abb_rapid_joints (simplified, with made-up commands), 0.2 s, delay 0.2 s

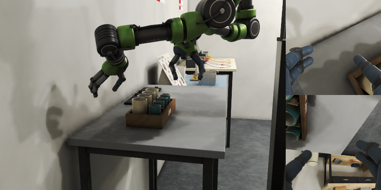R joints -43 -15 116 -4 -54 -135, 343 84 179, -8 46 -88, -99 -15 1, 79, tips 0 -49 146, 12 48 147, -12 48 147. L joints 11 26 57 49 -102 22, 650 179 147, 41 -43 -80, -72 -70 0, 72, tips 0 45 146, 12 -44 146, -12 -44 147. Torso joints 832. Base. Camera 452 1235 355, 6 -98 -21, -100 -5 -2
T_ROB_R: MoveAbsJ [-42.6,-15.0,115.6,-4.3,-53.6,-134.6], v10, fine, tool0;
T_ROB_R: g_MoveTo 79.4;
T_ROB_R: Set_thumb [0.0,-48.6,145.6];
T_ROB_R: Set_index [11.5,48.1,147.0];
T_ROB_R: Set_middle [-11.5,47.8,146.6];
T_ROB_L: MoveAbsJ [11.0,26.5,56.7,48.6,-102.3,22.1], v10, fine, tool0;
T_ROB_L: g_MoveTo 72.1;
T_ROB_L: Set_thumb [0.0,45.4,145.9];
T_ROB_L: Set_index [11.5,-43.7,146.5];
T_ROB_L: Set_middle [-11.5,-43.8,146.8];
Set_torso [831.8];
Set_base [0.0,0.0,0.0];

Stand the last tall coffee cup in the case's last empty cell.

T_ROB_R: MoveAbsJ [-43.3,-15.7,116.1,-4.6,-53.6,-133.8], v20, fine, tool0;
T_ROB_R: g_MoveTo 79.5;
T_ROB_R: Set_thumb [0.0,-48.3,145.6];
T_ROB_R: Set_index [11.5,48.4,147.0];
T_ROB_R: Set_middle [-11.5,47.4,146.5];
T_ROB_L: MoveAbsJ [11.0,26.4,56.9,48.6,-102.3,22.1], v10, fine, tool0;
T_ROB_L: g_MoveTo 72.3;
T_ROB_L: Set_index [11.5,-44.0,146.5];
Set_base [0.0,-0.2,0.0];
